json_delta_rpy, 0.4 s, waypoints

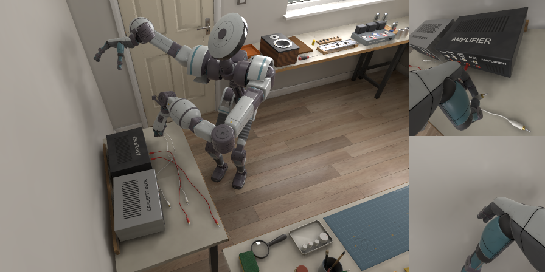R 493 -536 553, 75 -12 -65, 1 -98 19, 119, tips 21 -14 152, 30 130 154, 6 130 155. L 452 -309 82, -25 -10 -96, -97 -2 25, 0, tips 24 -45 132, 28 -69 135, 9 -56 78. Base. Camera 1464 499 1277, -64 -32 -70, -42 91 -4

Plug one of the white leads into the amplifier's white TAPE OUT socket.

{"right": {"position": {"x": 0.1, "y": 0.1, "z": 0.0}}, "left": {"position": {"x": 34.3, "y": 53.5, "z": 4.2}, "rotation": {"roll": 2.8, "pitch": 9.6, "yaw": 25.2}, "thumb": {"thumb_x": 3.4, "thumb_y": -19.1, "thumb_z": -10.4}, "index": {"index_x": 4.6, "index_y": 20.5, "index_z": -14.3}, "middle": {"middle_x": 0.0, "middle_y": 0.0, "middle_z": -0.1}}, "base": {"forward": 0.1, "left": -0.1, "turn_left": 0.0}}
